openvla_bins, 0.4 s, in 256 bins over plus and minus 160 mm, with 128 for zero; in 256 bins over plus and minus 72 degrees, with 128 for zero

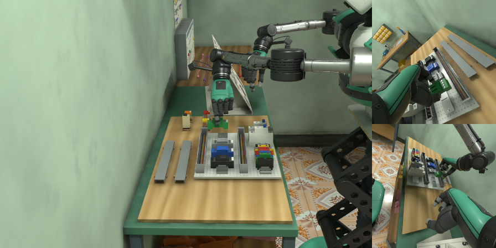R 273 -145 1692, 4 93 37, -61 32 -73, 23, tips 15 20 124, 15 73 125, 6 43 75, -10 40 66, -22 39 60. L 110 -16 1509, 5 93 37, 8 -38 92, 13, tips 15 -27 124, 15 -65 125, 7 -45 63, -10 -43 56, -22 -41 51. Base. Camera 664, -5 -93 -38

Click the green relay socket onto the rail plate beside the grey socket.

128 128 128 128 128 128 62 128 128 128 128 128 128 128 128 128 128 128 128 128 128 128 136 140 132 128 128 128 0 128 128 128 128 128 128 128 128 128 128 128 128 128 128 128 128 128 128
